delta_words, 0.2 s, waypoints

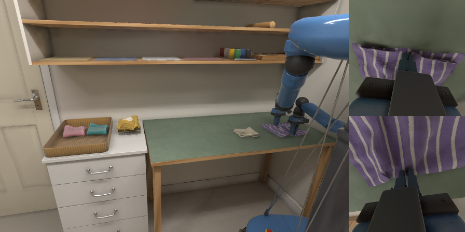R 845 594 1255, -1 100 5, 98 0 20, 10. L 810 602 1425, 0 100 0, 98 0 19, 2. Base. Camera 620, 1 36 93, 100 -2 0

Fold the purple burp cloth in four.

R up 5 tipaway 0 open 18 L right 2 near 7 tipaway 0 open 12 B500500500
